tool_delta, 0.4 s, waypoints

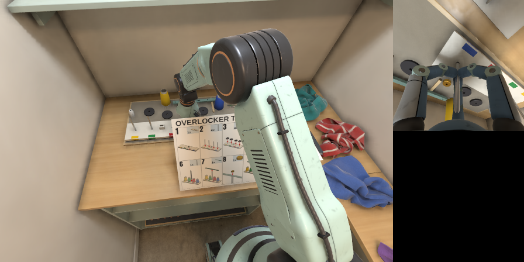R -42 646 515, -4 100 8, -97 -2 -23, 3, tips 0 -11 131, 7 3 132, -9 4 132. Base. Camera 707, 0 81 59, 100 0 0

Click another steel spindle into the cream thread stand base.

R500500506500500500497t500504498i496497497m504498497 B500500500
